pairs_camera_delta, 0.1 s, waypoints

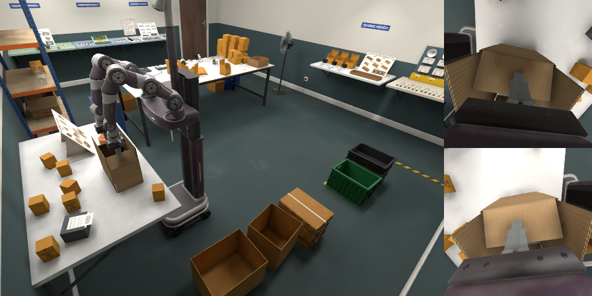R -760 -55 1497, -3 80 59, 78 -35 52, 0. L -614 52 1356, -2 81 58, -78 35 -52, 0. Base. Camera 1854, 3 -81 -59

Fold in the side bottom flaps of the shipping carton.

R: position x=+14 y=+52 z=+18 rotation rx=-0.6 ry=+1.7 rz=+1.1 | L: position x=-14 y=+31 z=+44 rotation rx=+0.7 ry=-1.7 rz=-1.4 | base forward=+0 left=+0 turn_left=+0.0
